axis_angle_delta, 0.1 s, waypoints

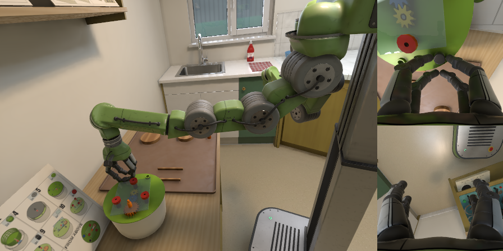R 251 -384 35, 0 0 -100, 0 100 0, 126, tips 18 -74 147, 18 74 147, -18 74 147, -18 -74 147. L 633 447 137, 0 0 -100, 90 43 0, 24, tips 18 19 147, 18 -21 146, -18 -9 146, -18 7 146. Base. Camera 101 813 647, 45 -74 -49, -88 -46 -12

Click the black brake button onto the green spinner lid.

right position: 0.0 0.0 0.0; rotation: 0.45 -0.89 -0.02 0.1; index: 0.0 0.0 0.0; middle: 0.0 0.0 0.0; ring: 0.0 0.0 0.0
left position: 0.0 0.0 0.1; rotation: -0.38 -0.92 0.02 0.6; gripper: 2.9; thumb: 0.0 0.4 0.0; index: 0.0 -0.4 0.0; middle: 0.0 -0.6 0.0; ring: 0.0 0.6 0.0
base: 0.0 0.0 0.0
